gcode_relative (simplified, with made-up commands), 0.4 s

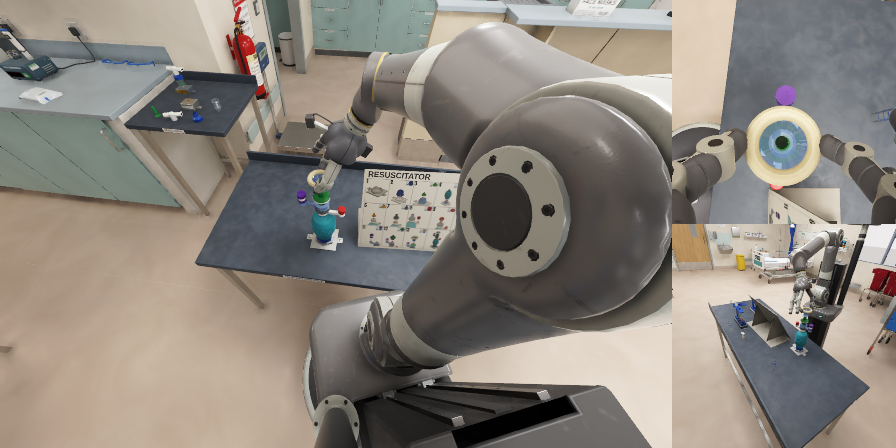R 471 84 343, 16 45 -88, 95 -31 1, 61, tips 0 -44 175, 30 98 175, 0 40 177, -30 102 174. Base. Camera 10 141 781, 55 -12 -82, -21 -98 0

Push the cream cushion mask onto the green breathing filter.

G91 G1 X-0.1 Y0.1 Z-17.1 A0.0 B0.0 C0.0 S46.0
